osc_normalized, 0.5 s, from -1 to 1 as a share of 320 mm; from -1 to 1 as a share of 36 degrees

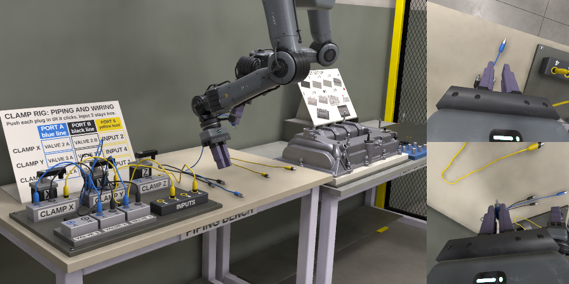R 243 -69 193, 16 18 -97, -77 64 0, 12. L 169 188 94, -43 11 -90, 26 96 0, 20. Base. Camera -473 1657 537, 41 -88 -22, -90 -43 2

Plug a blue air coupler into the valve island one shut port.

[0.000, 0.000, 0.000, 0.000, 0.000, 0.000, 0.99, -0.009, 0.010, -0.096, 0.087, 0.268, 0.019, 0.57, 0.000, 0.000, 0.000]
